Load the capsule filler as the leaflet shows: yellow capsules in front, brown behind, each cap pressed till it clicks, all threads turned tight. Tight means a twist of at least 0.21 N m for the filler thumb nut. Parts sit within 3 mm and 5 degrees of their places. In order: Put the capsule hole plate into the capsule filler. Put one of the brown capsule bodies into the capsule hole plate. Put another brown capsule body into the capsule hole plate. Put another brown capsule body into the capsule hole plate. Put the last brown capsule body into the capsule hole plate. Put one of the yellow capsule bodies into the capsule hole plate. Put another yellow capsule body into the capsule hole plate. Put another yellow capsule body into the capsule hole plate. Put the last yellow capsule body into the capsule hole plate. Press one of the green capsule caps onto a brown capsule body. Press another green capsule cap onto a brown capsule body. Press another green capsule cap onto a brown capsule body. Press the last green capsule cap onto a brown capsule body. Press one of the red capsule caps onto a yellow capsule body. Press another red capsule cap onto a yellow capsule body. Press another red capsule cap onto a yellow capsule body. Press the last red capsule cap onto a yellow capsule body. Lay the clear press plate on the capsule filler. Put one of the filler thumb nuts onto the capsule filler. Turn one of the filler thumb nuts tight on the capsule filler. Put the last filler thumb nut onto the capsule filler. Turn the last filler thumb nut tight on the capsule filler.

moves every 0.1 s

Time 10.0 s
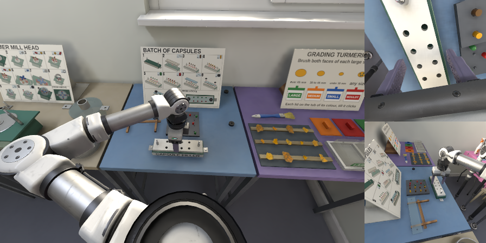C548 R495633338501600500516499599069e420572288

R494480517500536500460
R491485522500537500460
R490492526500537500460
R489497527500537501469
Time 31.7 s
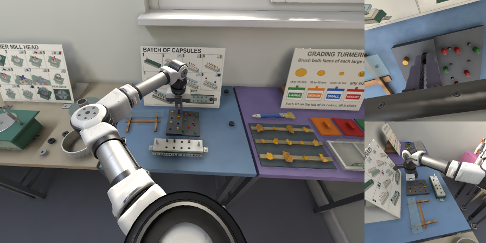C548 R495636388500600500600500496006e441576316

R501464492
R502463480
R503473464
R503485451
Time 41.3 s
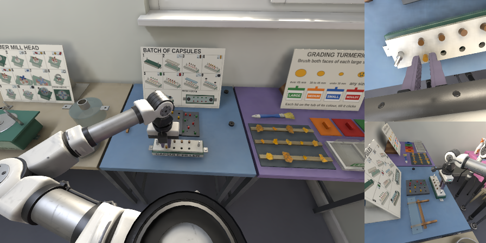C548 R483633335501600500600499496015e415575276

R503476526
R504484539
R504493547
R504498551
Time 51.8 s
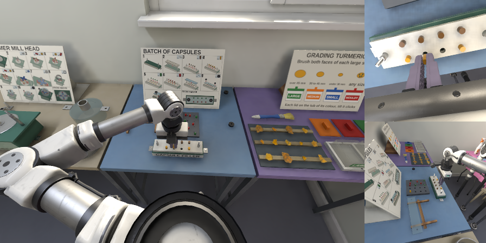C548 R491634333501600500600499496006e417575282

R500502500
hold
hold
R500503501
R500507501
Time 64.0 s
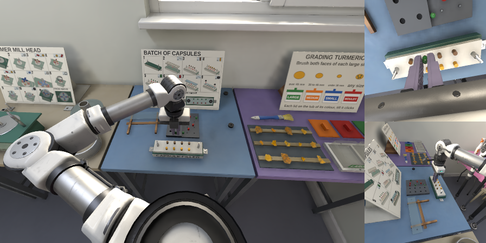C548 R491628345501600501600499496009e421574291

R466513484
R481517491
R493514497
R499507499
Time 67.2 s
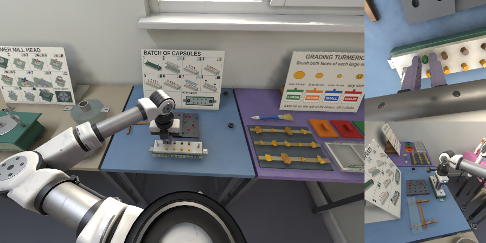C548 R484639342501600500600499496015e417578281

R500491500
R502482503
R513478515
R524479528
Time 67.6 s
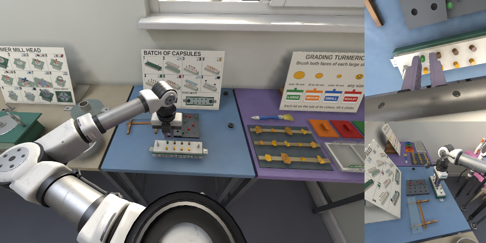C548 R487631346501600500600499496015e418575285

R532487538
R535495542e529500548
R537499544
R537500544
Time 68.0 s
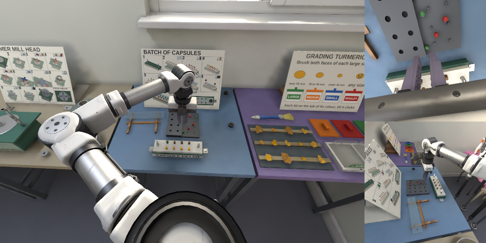C548 R502628364500600499600500496015e430573305

R537500544
R536502543
R531513538
R524525530
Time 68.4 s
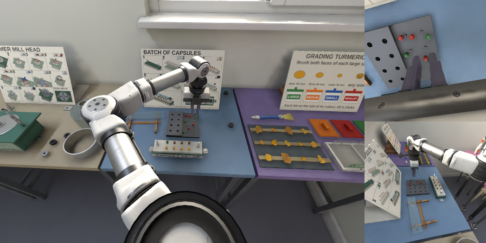C548 R516632381500600499600500496015e447573321

R513528517
R504525506
R499515501
hold
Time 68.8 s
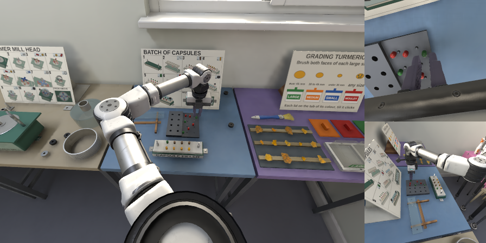C548 R518640384500600499600500496015e451577324

hold
R500500500
R500501500
R500505500
R499510500
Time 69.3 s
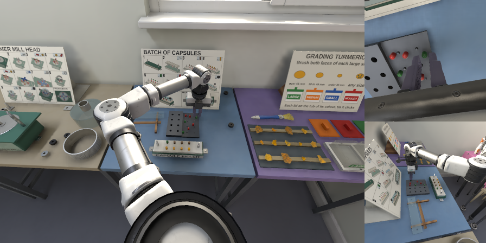C548 R518641384500600500600500496015e451578324

R499512500
R499511500
R500506500
hold
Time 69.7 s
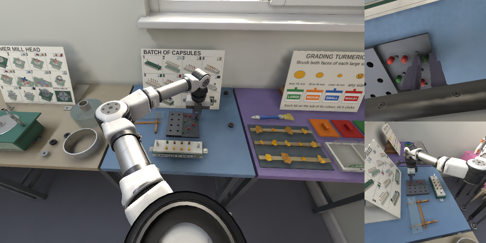C548 R518645384500600500600500496015e451580324

hold
R500500500501500500495
hold
R500500500500500500495
hold
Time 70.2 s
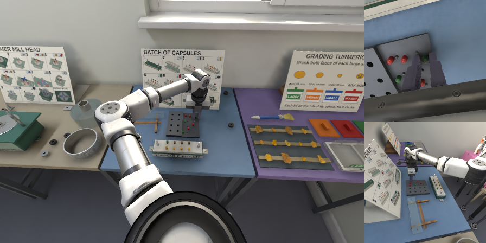C548 R518645384500600500600500496013e451580324

R500500500500500500496
R500500500500500500497
hold
hold
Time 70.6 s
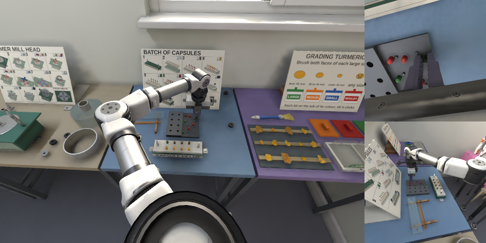C548 R518645384500600500600500496010e451580324

R500500500500500500497
hold
R500496500
R500488500
R499477498
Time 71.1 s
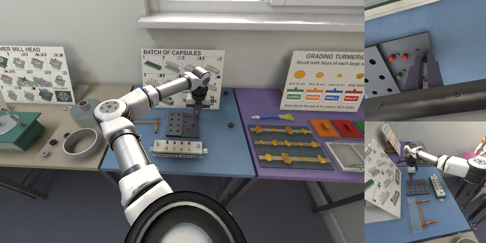C548 R518641384500600500600500496009e451578324

R499465494e496486498
R496463483
R492472469
R489483458
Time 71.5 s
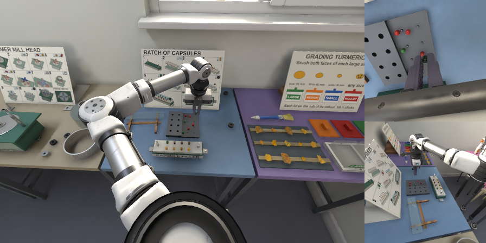C548 R515628374500600501600500496009e446573320

R488493452
R487499450
R487501450
R488504451
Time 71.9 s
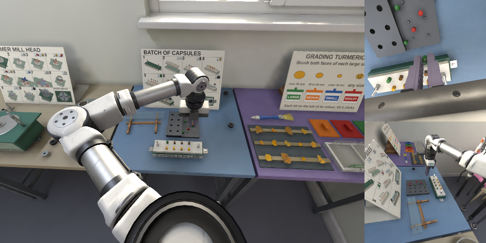C548 R510627353501600501600499496009e434572309

R489509454
R491513465e484510480
R495517481
R498515492
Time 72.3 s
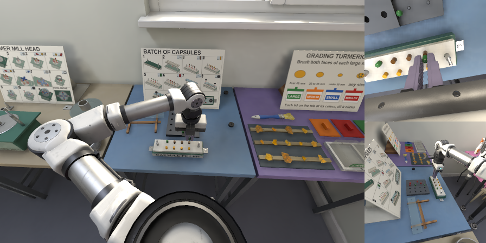C548 R508632341501600501600499496009e427574300

hold
hold
hold
R500503501
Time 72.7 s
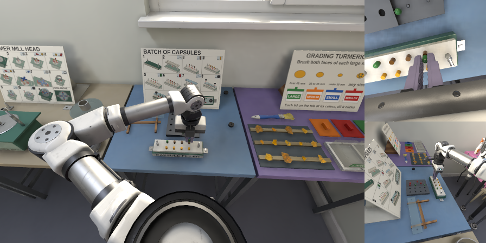C548 R507633340501600500600499496009e426575300

R500505501
R501506500
R500507500
R500505500
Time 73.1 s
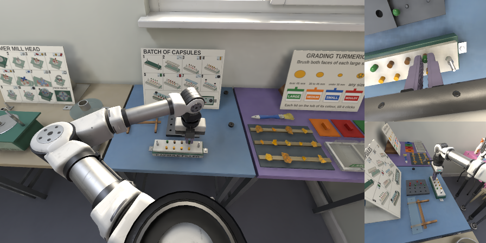C548 R507636341501600500600499496009e427576300

hold
hold
R500503500
R500507500
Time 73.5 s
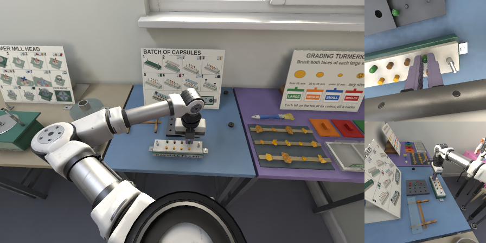C548 R508637341501600500600499496009e427576300

R500508500
R500509500
hold
R500508500
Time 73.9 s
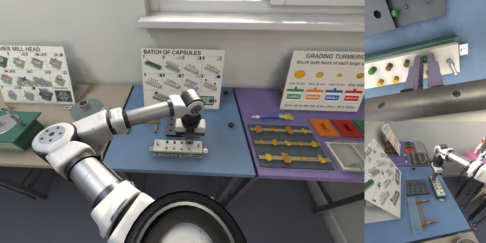C548 R508637341501600501600499496009e427577300

hold
hold
R499504500
R499501499499500500506
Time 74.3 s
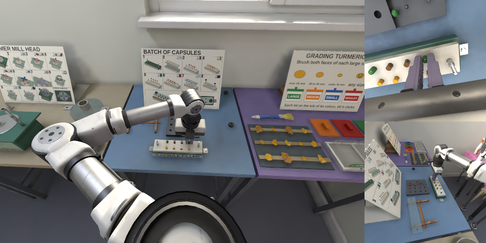C548 R507637341501600500600499496009e427577300

R500501499
R500501500
hold
R500498500
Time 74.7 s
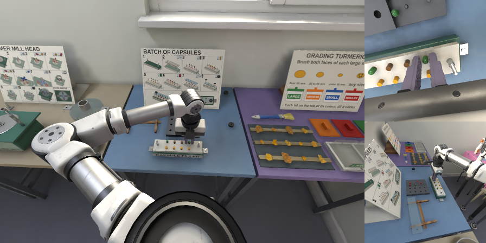C548 R507637341501600500600499496015e427577300

R500490500500499500500
R500482503500495500500
R498479514500482500500
R497481526500469500500e506492509
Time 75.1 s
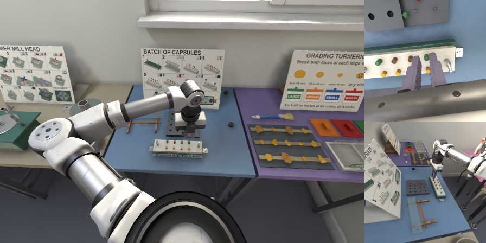C548 R507630345501600500599499514015e427573301

R496488534500463500500e509497513
R496495537500463500500
R496499538500463500500
R496500539500462500500
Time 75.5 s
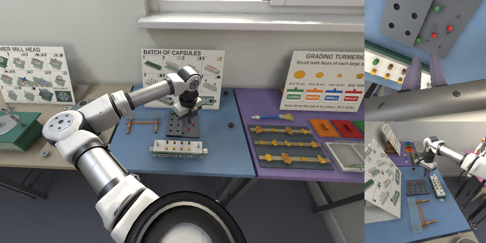C548 R505628361501600499576500565015e432573307

R496500539501462500500
R496503537501463500500
R496513531500463500500
R497523523500464500500
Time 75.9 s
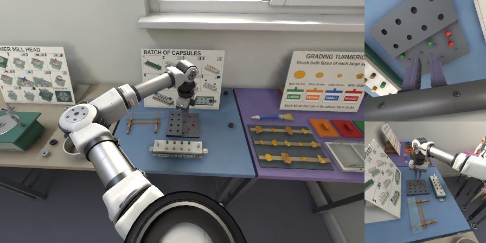C548 R503632375501600499529500596015e437573313

R499527513501471501500
R500524504501479501500e502516501
R500514500500489500500e500512499
Re499502499
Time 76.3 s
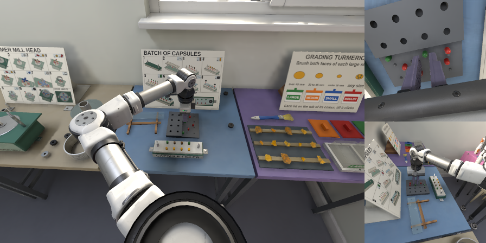C548 R503641377500600500503500600015e439579314

hold
hold
hold
hold
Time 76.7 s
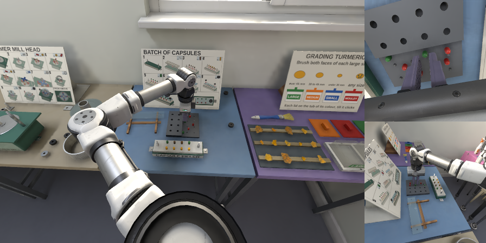C548 R503640377500600500504500600015e439578314

R500505500
R500510500
R500512500
R500511500
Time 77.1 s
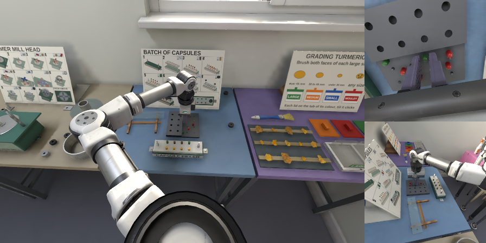C548 R503644377500600500504500600015e439579314

R500507500
hold
hold
R500499500500500500494
hold
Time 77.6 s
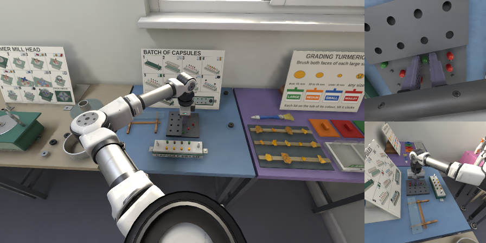C548 R503645377500600500504500600015e439580314

R500500500
R500500500500500500496
hold
hold
R500499500500500500497
